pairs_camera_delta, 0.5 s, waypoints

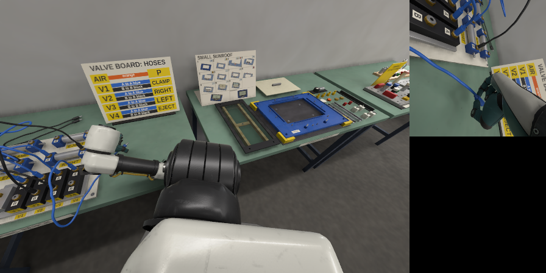R -353 53 605, 18 36 92, -88 -35 31, 2, tips 18 34 106, 18 58 108, 7 45 63, -10 41 57, -22 41 52. Base. Head -85 49. Camera 577, 4 -65 -76

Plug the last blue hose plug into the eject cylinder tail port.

position x=-62 y=-84 z=-32 rotation rx=-17.1 ry=-5.7 rz=-5.7 grip=-2 thumb thumb_x=+1 thumb_y=+16 thumb_z=-9 index index_x=+3 index_y=-16 index_z=-11 middle middle_x=+0 middle_y=+0 middle_z=+0 ring ring_x=+0 ring_y=+2 ring_z=-1 little little_x=+0 little_y=+0 little_z=+0 | base forward=+0 left=-1 turn_left=+0.0
